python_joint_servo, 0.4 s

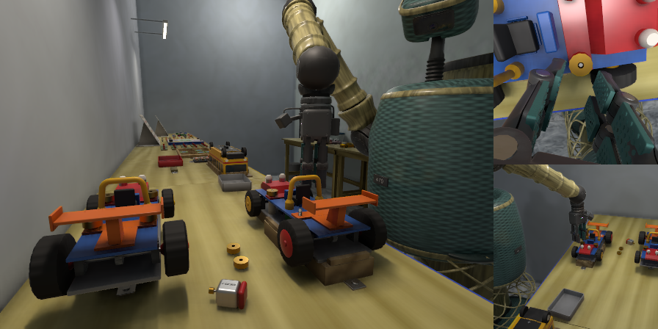R joints 146 6 58 117 -39 -56 96, 495 146 112, 0 0 -100, -33 -94 0, 33. Torso joints 403. Camera 758 682 246, -21 -96 -18, -98 21 0
arm.servo_j([2.554, 0.110, 1.009, 2.037, -0.684, -0.970, 1.675])
arm.gripper.move(0.033)
torso.move(0.403)

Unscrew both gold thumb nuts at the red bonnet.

arm.servo_j([2.549, 0.101, 0.999, 2.044, -0.691, -0.951, 1.678])
